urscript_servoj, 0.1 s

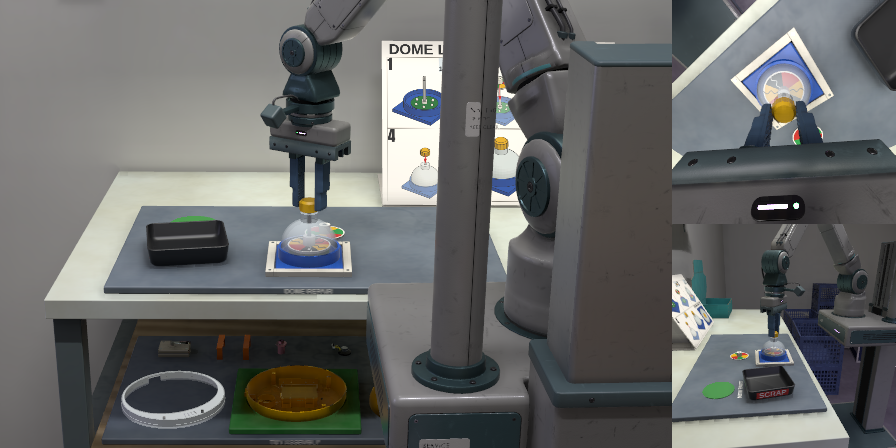R joints -19 34 20 106 -16 43 81, 472 281 110, 1 1 -100, 55 84 1, 27. Torso joints 535. Base. Camera -1091 332 627, 94 -5 -33, -5 -100 1
servoj([-0.3252, 0.5857, 0.3537, 1.8458, -0.2811, 0.7504, 1.4102])
rq_move(192)
set_torso([0.535])
set_base([0.000, 0.000, 0.0000])

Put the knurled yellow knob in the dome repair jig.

servoj([-0.2398, 0.6065, 0.4669, 1.8463, -0.3692, 0.7689, 1.0023])
rq_move(255)
set_base([0.000, 0.000, -0.0001])
